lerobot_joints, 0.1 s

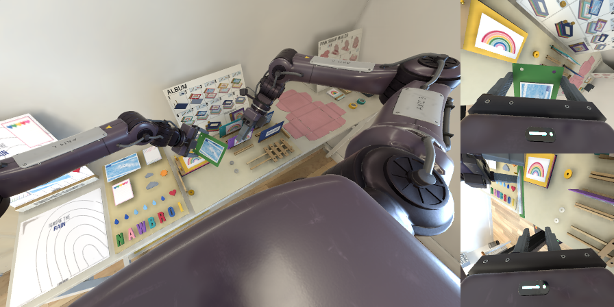R joints 95 77 -105 105 -67 33 101, 415 -268 216, -9 59 -80, 32 -74 -59, 32. L joints 86 16 -106 86 -37 2 5, 510 -124 160, 12 -57 -81, 38 -73 57, 99. Torso joints 804. Base. Head -31 58. Camera 115 -38 700, 45 -27 -85, -51 -86 0
{"right_j1.pos": 95.1, "right_j2.pos": 76.7, "right_j3.pos": -104.5, "right_j4.pos": 104.7, "right_j5.pos": -67.0, "right_j6.pos": 33.0, "right_j7.pos": 101.0, "right_grip.pos": 29, "left_j1.pos": 86.2, "left_j2.pos": 16.0, "left_j3.pos": -106.2, "left_j4.pos": 86.3, "left_j5.pos": -37.1, "left_j6.pos": 2.3, "left_j7.pos": 4.7, "left_grip.pos": 90, "t1.pos": 803.7, "forward.pos": 0.0, "left.pos": 0.0, "turn_left.pos": 0.0, "pan.pos": -30.8, "tilt.pos": 58.0}

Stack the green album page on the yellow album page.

{"right_j1.pos": 96.5, "right_j2.pos": 75.5, "right_j3.pos": -106.6, "right_j4.pos": 102.7, "right_j5.pos": -73.8, "right_j6.pos": 28.8, "right_j7.pos": 83.8, "right_grip.pos": 65, "left_j1.pos": 86.1, "left_j2.pos": 13.7, "left_j3.pos": -104.0, "left_j4.pos": 84.3, "left_j5.pos": -46.8, "left_j6.pos": -2.7, "left_j7.pos": 20.0, "left_grip.pos": 80, "t1.pos": 803.9, "forward.pos": 0.2, "left.pos": -0.1, "turn_left.pos": 0.0, "pan.pos": -30.7, "tilt.pos": 58.0}
